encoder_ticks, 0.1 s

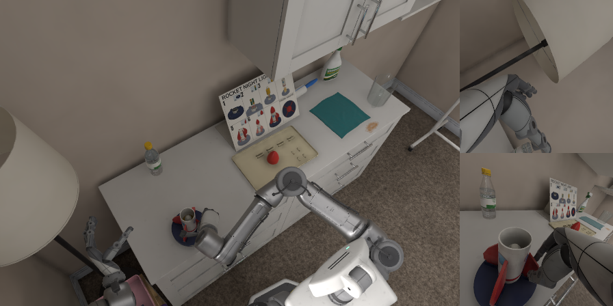R joints 113 0 -85 95 75 -103 165, 513 259 93, 26 18 -95, 72 -69 6, 11, tips 15 31 134, 16 70 135, 7 47 76, -11 43 70. L joints 38 133 -63 108 -86 -36 -60, 528 546 356, 76 -63 16, -63 -77 -3, 104, tips 9 10 133, 25 -112 135, 7 -113 135, -11 -113 131. Torso joints 557. Base. Camera 35 392 1333, 49 -26 -83, -44 -90 2
3339,2050,1079,3125,2906,876,3921,11,15,31,134,16,70,135,7,47,76,-11,43,70,2477,3562,1330,3274,1075,1639,1367,104,9,10,133,25,-112,135,7,-113,135,-11,-113,131,557,0,0,2048

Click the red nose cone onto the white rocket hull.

3374,2066,1083,3137,2941,885,3922,11,15,31,134,17,70,135,7,47,77,-11,43,71,2477,3562,1330,3274,1075,1639,1367,104,9,10,133,25,-112,135,7,-113,135,-11,-113,131,557,0,0,2048
